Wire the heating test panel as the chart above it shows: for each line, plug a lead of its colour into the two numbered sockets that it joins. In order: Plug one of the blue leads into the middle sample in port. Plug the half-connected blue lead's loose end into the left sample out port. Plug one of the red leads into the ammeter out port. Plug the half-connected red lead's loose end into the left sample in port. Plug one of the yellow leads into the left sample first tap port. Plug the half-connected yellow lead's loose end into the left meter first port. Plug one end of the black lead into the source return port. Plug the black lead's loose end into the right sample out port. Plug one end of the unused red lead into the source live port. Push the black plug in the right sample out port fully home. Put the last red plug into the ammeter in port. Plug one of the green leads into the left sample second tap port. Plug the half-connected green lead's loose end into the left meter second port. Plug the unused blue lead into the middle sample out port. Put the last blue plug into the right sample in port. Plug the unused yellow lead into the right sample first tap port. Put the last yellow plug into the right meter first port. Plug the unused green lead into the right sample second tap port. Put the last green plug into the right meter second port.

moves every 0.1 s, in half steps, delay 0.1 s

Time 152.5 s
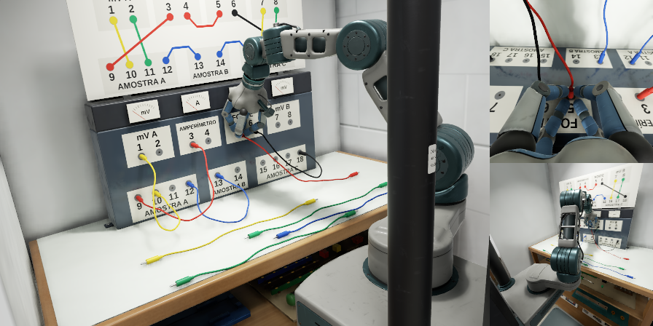C516 R494553545471584545408462511019t500481658i519500658m500518657r482500657e565500466

R531488505504500504500
R551494511507500505500m500503501
R568500516509500505500i501500500m500498499r499500500
R584508522511502507500m500496498r505500498
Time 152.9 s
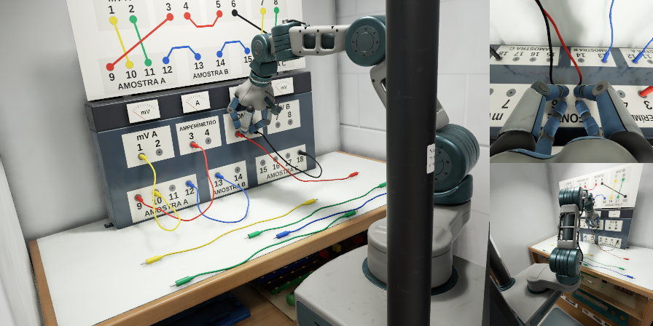C516 R500551546469582548409460510025t500481658i519500658m500525660r474500660e571498464

R595516529513502509500m500495498
R601522533513500509500r505500498
R602522535513500509500t500499500m500499499r502500499
R600522535513500509500
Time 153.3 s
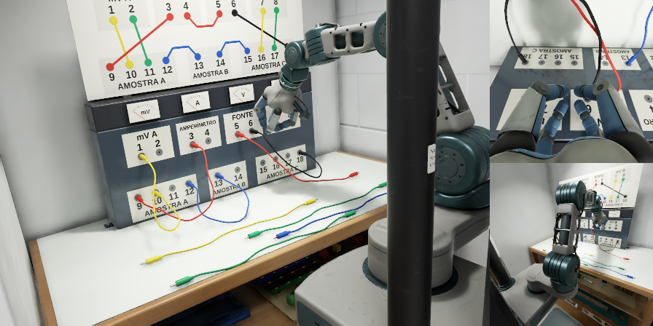C516 R519554552465576555411454506020t500481658i520500658m500520658r479500658e584496458

R600524535513500509500e547508490
R590532534513500509500e542514496
R576540535513502509500e533518505
R553550533513502509500
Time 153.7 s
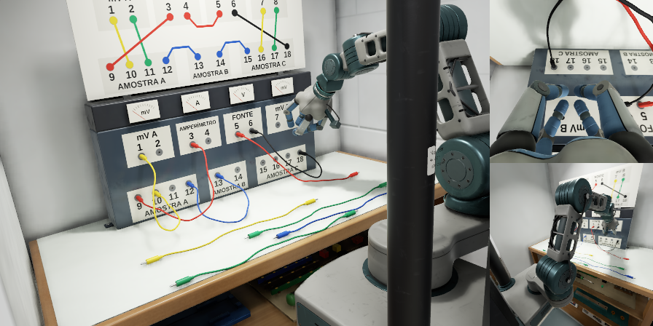C516 R540559560460568562415448502021t500480658i520500658m500520657r480500658e594498456

R533560533513500507500
R511564531511500505500
R495560529509502505500
R486550523
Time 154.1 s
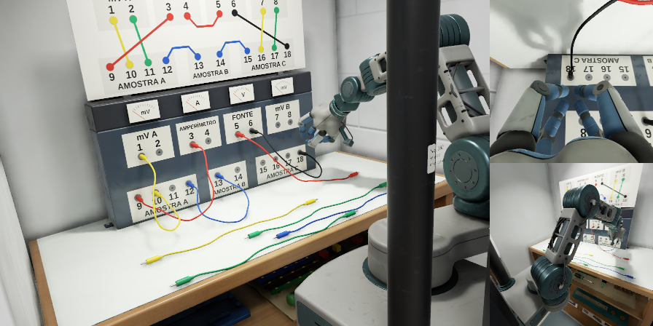C516 R548571568457560568418444498021t500480658i520500658m500520657r480500658e596503461

R488540519502500502500
R491530515
R495522509
R496512504
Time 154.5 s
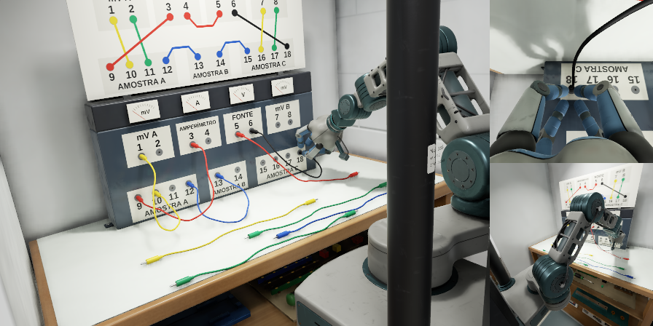C516 R545580572456557569419442497021t500480658i520500658m500520657r480500658e594507468

R500508500
R500504500
hold
hold
